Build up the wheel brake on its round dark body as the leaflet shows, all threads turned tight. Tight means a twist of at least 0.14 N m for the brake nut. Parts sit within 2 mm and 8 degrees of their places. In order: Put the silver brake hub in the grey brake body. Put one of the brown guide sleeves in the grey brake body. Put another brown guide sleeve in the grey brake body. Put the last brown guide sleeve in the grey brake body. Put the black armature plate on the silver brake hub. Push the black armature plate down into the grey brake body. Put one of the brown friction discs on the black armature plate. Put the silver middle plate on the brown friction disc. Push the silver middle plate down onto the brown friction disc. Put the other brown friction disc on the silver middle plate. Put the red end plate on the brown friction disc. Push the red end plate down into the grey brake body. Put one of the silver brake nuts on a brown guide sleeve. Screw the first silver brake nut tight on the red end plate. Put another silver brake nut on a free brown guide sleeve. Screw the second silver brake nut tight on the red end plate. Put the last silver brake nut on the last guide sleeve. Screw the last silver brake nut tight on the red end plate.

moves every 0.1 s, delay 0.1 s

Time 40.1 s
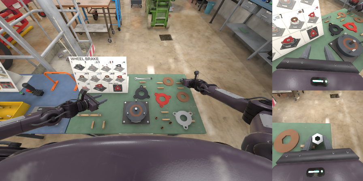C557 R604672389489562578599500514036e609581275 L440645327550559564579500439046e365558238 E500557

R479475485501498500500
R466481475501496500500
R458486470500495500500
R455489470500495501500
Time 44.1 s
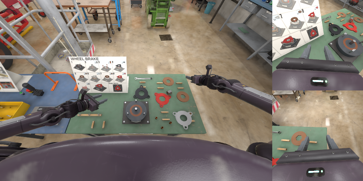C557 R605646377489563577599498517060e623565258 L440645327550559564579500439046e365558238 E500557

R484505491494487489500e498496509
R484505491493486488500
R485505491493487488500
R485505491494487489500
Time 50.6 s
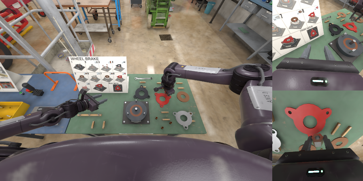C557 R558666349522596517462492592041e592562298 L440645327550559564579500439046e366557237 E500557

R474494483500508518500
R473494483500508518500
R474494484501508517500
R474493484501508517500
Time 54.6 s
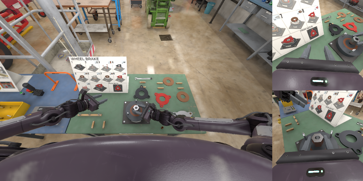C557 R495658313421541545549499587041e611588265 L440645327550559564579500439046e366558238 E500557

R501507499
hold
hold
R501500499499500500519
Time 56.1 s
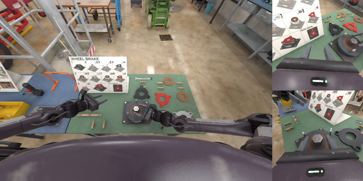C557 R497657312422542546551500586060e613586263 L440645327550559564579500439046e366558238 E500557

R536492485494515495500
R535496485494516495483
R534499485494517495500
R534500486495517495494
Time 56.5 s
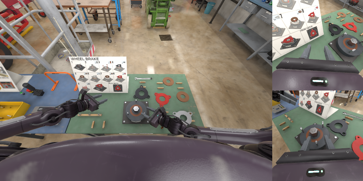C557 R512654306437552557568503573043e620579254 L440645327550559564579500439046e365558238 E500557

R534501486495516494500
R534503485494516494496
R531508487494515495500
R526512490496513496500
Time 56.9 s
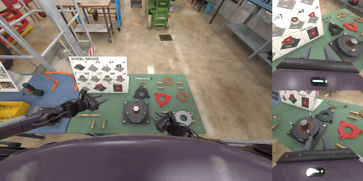C557 R527654300457562566584502554033e623574247 L440645327550559564579500439046e366558238 E500557

R516515495498509497500
R507516499499504498500e497509506
R502510500
hold
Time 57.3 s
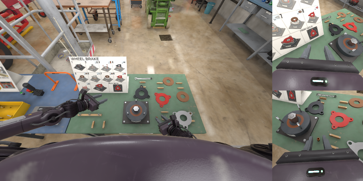C557 R535660298469567568591500542033e622577247 L440645328550559564579500439046e366558238 E500557

hold
hold
R499508502
R498517506
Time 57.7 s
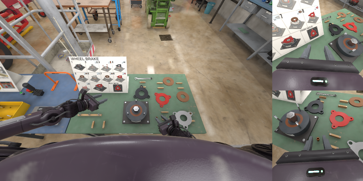C557 R535661298469567568591500542033e622577247 L440645327550559564579500439046e366558238 E500557

R497518507
R497516506
R498515504499500500500
R498513503
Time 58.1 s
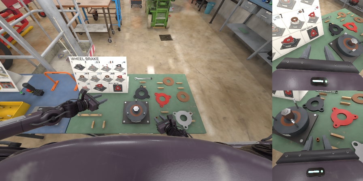C557 R533669301469567568591500542033e619582249 L440645327550559564579500439046e366558238 E500557

R499507502
hold
hold
R501500499500500500467
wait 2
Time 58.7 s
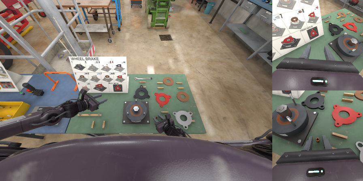C557 R533672302469567567591500542033e618584251 L440645327550559564579500439046e366558238 E500557

hold
hold
hold
hold
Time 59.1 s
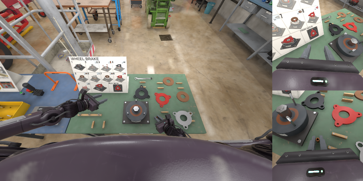C557 R533672302469567567591500542013e618584251 L440645327550559564579500439046e366558238 E500557

hold
R499488499
R496476500
R487470502501499500500
R478469503501497500500
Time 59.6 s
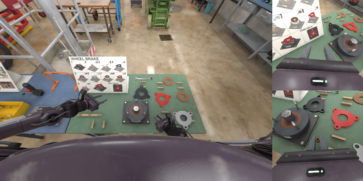C557 R531666302469567567591500542013e619582250 L440645327550559564579500439046e366558238 E500557

R470468504500496501500
R466469505500496501500
R467472505500496500500
R471478504500496500500e490509517
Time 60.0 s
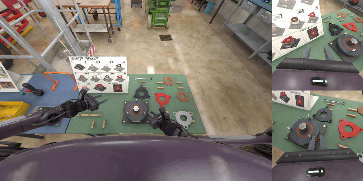C557 R518652305465567566588500547013e618584253 L440645327550559564579500439046e366558238 E500557

R479489502500497500500
R487499501500498500500
R494502499
hold
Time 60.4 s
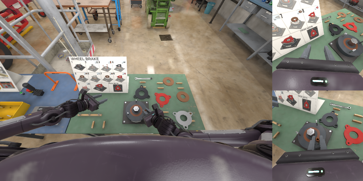C557 R510649306463567564586500550013e614588258 L440645327550559564579500439046e366558238 E500557

hold
hold
R501502499
R501505499
R501507499
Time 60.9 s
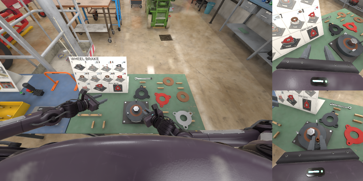C557 R510649306463567564586500550013e614588259 L440645327550559564579500439046e366558238 E500557

R501508498
R500506498
hold
hold
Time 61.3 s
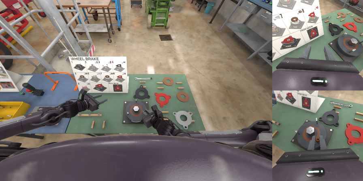C557 R510652306463567564586500550013e613590258 L440645327550559564579500439046e366558238 E500557

hold
R501509499
R501519499
R501521499
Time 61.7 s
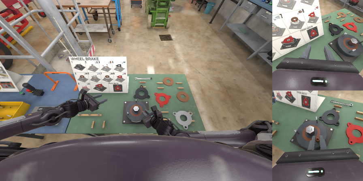C557 R510657306463567564586500550013e612591258 L440645327550559564579500439046e366558238 E500557

R501518499
R501511499
hold
hold
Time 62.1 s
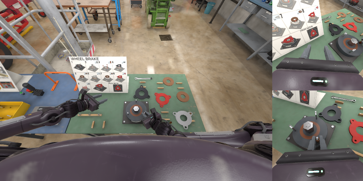C557 R510662306463567564586500550013e611593258 L440645327550559564579500439046e366558238 E500557

hold
R501499499500500500519
hold
hold
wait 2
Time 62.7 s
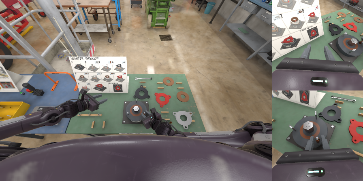C557 R510662306463567564586500550032e611593258 L440645327550559564579500439046e366558238 E500557

hold
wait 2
R503489495
R507479490
R517481483501501500500
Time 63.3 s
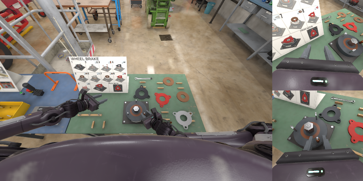C557 R510659304463567564586500550032e611592258 L440645327550559564579500439046e366558238 E500557

R527487477501502500500
R535495472500503500500
R539501470500504500500
R540504470500504500500
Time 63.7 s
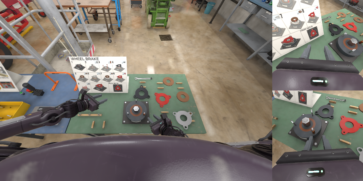C557 R523654295465567565588500547032e618584250 L440645327550559564579500439046e366558238 E500557

R539506471500503500500
R535508475501503500500
R530510479501503500500
R520511487500502500500
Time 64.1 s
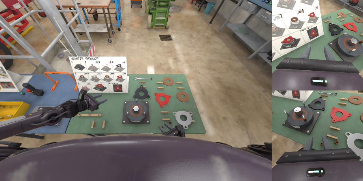C557 R540658282468567567591500542032e625571241 L440645328550559564579500439046e366558238 E500557

R510512495
R503508499500501500500
R501502499
hold
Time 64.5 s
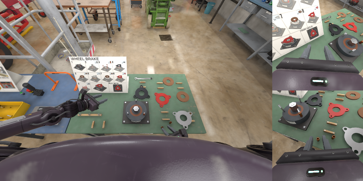C557 R543661281469567568591500541032e625572241 L440645328550559564579500439046e365558238 E500557

hold
R499508502
R497517505
R497519507
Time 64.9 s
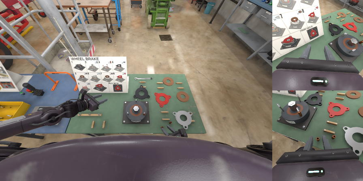C557 R543664282469567568591500541032e624573241 L440645328550559564579500439046e366558238 E500557

R498517506
R498515505e495511508
R498512503
R499507501
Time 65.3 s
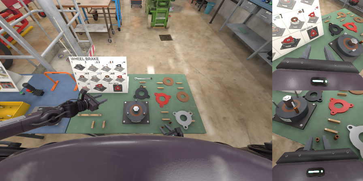C557 R541671285469567568591500541032e622579244 L440645328550559564579500439046e366558238 E500557

hold
hold
R500499499500500500468
hold
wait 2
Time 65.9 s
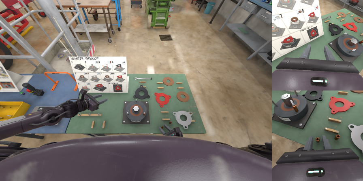C557 R541672285469567568591500541032e621580244 L440645328550559564579500439046e366558238 E500557

hold
hold
hold
hold
R500487500
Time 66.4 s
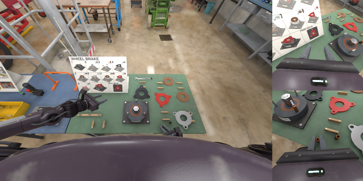C557 R541672285469567568591500541013e621580244 L440645328550559564579500439046e366558238 E500557

R498475502
R489471510500499500500
R480472519500498500500
R472477527500498500500
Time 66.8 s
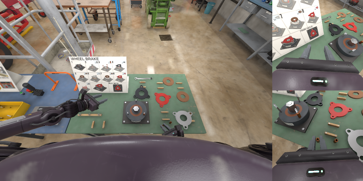C557 R539664287469567567591500542013e623576244 L440645328550559564579500439046e365558238 E500557

R467483532500498500500
R464486534500498500500
R464486535500498500500
R464486535500497500500e485514529
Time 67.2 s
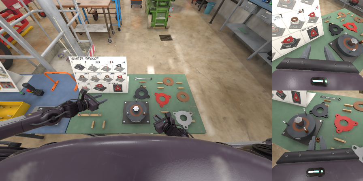C557 R525656301467567566590500544013e620581250 L440645328550559564579500439046e366558238 E500557

R465486534500497501500e484511530
R465487534500498501500
R465488534500498500500
R468490531500497500500
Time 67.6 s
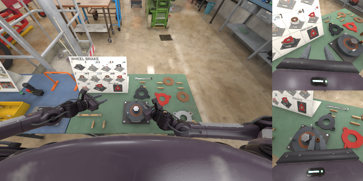C557 R509650317465567565588500547013e612587263 L440645327550559564579500439046e366558238 E500557

R472493527
R480500519500499500500
R488504511500499500500
R495503503
